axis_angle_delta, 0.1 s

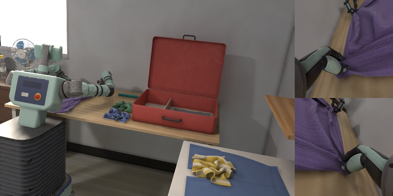R 716 -163 13, 0 0 -100, 66 75 0, 0, tips 13 37 102, 16 48 104, 4 49 104. L 715 161 13, 0 0 -100, -68 74 0, 0, tips 13 -36 102, 18 -49 104, 4 -49 104. Base. Camera -1438 -1118 748, 92 22 -31, 26 -96 8

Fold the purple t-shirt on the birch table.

right position: 0.1 -0.1 -0.3; rotation: -0.62 0.78 -0.07 0.2; thumb: 0.3 2.1 -1.1; index: 0.1 -1.5 -0.7; middle: 0.1 -0.7 -0.3
left position: 0.0 0.0 -0.3; rotation: 0.59 0.80 -0.01 0.2; thumb: 0.3 -2.2 -1.1; index: -0.1 1.6 -0.7; middle: 0.0 0.7 -0.3
